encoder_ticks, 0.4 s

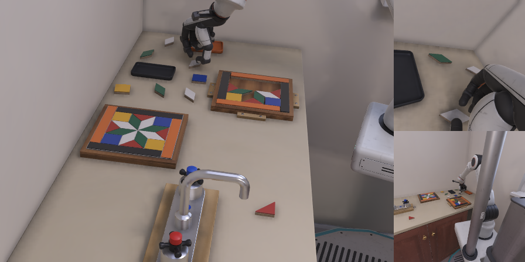R joints 0 28 96 -49 36 55, 742 -58 17, -1 1 -100, 83 -56 -1, 15, tips 25 41 155, 25 92 157, 9 61 105, -14 57 94, -31 56 84. Torso joints 495. Base. Camera 167 1438 768, 29 -79 -54, -92 -39 7
2051,2365,3144,1487,2454,2678,15,25,41,155,25,92,157,9,61,105,-14,57,94,-31,56,84,495,0,0,2048

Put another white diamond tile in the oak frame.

2049,2367,3151,1468,2444,2705,15,25,41,155,25,92,157,9,61,105,-14,57,93,-30,56,84,494,0,0,2048
